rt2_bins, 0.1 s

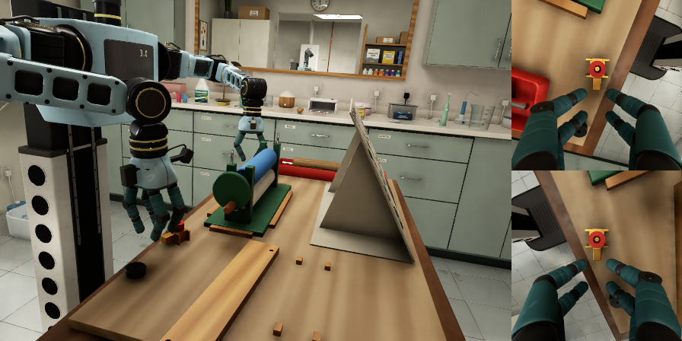R 355 -286 64, 3 6 -100, 94 -34 0, 25, tips 18 -21 131, 19 21 131, -19 21 131, -19 -21 131. L 352 287 63, 2 -7 -100, -94 -34 0, 26, tips 18 21 131, 19 -21 131, -19 -21 131, -19 21 131. Base. Camera 666 -779 340, -25 93 -28, 96 28 6

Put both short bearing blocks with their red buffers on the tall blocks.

0 128 128 122 128 128 127 196 128 128 128 128 128 128 128 128 128 128 128 128 128 128 123 128 128 127 198 128 128 128 128 128 128 128 128 128 128 128 128 128 128 128
